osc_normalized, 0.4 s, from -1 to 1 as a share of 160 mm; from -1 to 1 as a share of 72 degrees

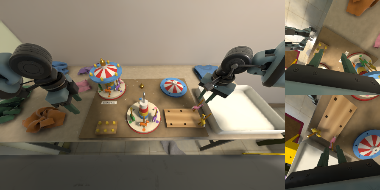R 455 -306 154, -1 0 -100, 70 72 -1, 24. L 399 283 185, -1 -1 -100, 96 29 -1, 58. Base. Head 0 51. Camera 177 0 534, 62 0 -78, 0 -100 0

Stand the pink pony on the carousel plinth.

[0.001, -0.001, -0.087, 0.007, 0.001, 0.000, 1.00, 0.000, 0.000, 0.000, 0.000, 0.000, 0.000, -0.05, 0.000, 0.000, 0.000, 0.000, 0.000]
